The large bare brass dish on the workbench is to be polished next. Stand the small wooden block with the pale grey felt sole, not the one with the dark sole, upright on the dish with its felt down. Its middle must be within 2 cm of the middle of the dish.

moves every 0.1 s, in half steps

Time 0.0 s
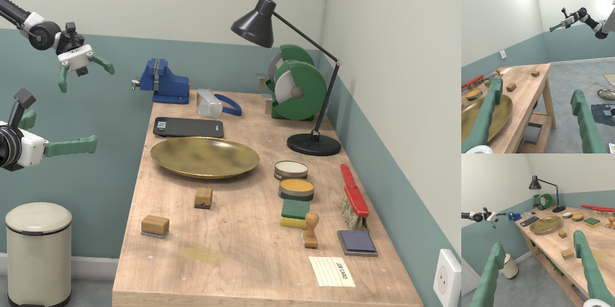C520 R431618584538513591590516460124e342651497 L415637749536513407411536471124e314587814

L500500500500500500460
L505502489500498500460
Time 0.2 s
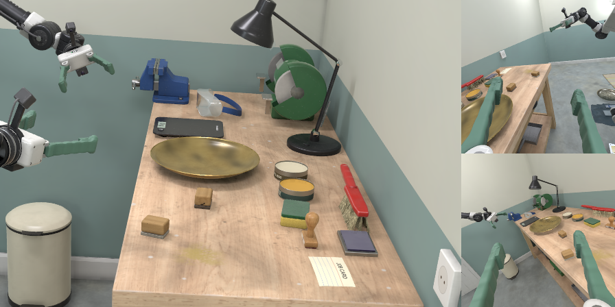C520 R431618584538513591590516460124e342651497 L415637749536513408411536471123e314587814

L512504472501496503460
L521508450501490507460
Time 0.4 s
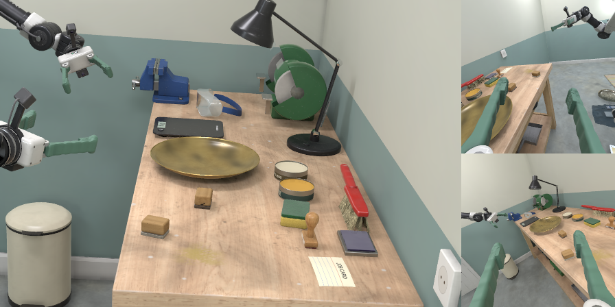C520 R431618585538513591590516460124e342651497 L417637745538514408412535469099e314587814

L530512428502484510472
L536516411503480513500
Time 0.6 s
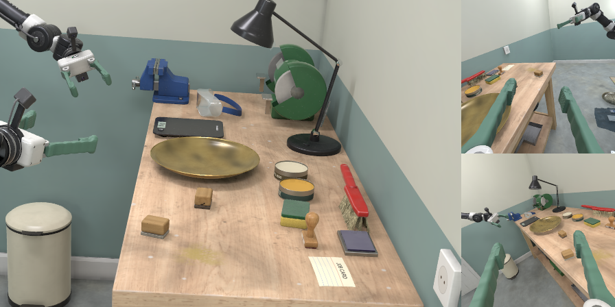C520 R431618584538513591590516460124e342651497 L419639738541515410412532465079e315588814

L538518405504476515500
L538520405504472518500
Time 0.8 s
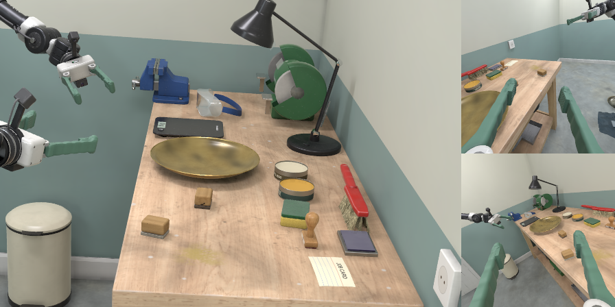C520 R431618584538513591590516460124e343651497 L425641725550519415414526456078e317592815

L538520407504470520500
L535520408504468520500
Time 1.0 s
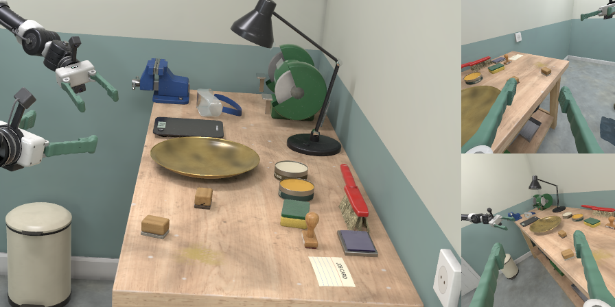C520 R431618584538513591590516460124e343651497 L429643715557524422418520446078e321597815

L534522410505468521500
L533522416505468521500
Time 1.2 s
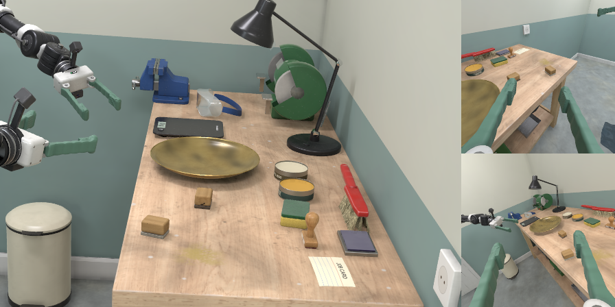C520 R431618584538513591590516460124e343651496 L432646705564530429423515437078e327606814

L531522420504468520500e591590470
L529522420504470518500
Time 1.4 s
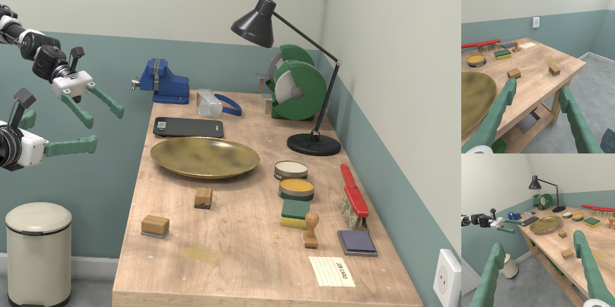C520 R431618585538513591590516460124e343651496 L436648696569536437430510429078e337616811

L528520422504472518500
L527522428504474518500
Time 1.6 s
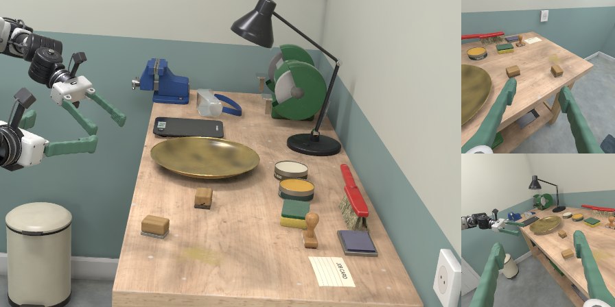C520 R431618585538513591590516460124e343651496 L438650690572540443436508424078e350625804

L526520435505476516500
L525520437504478515500
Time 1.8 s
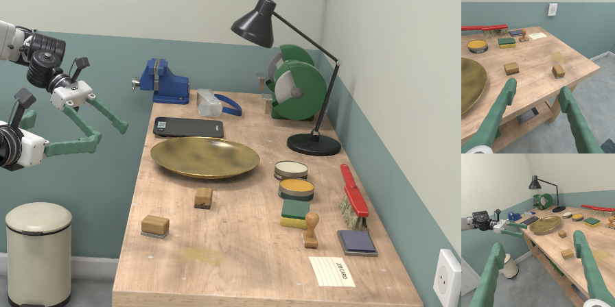C520 R431618585538513591590516460124e343651496 L441652683574545450442505418078e364630796

L524520438504478513500
L522520442504480513500
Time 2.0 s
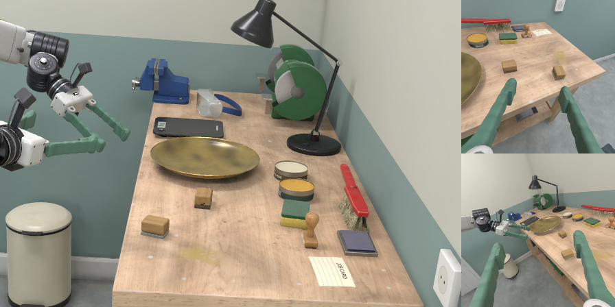C520 R431618585538513591590516460124e343651496 L444655674576550458450503413078e378631785

L524520443504482513500
L525524441504480513500e615442372
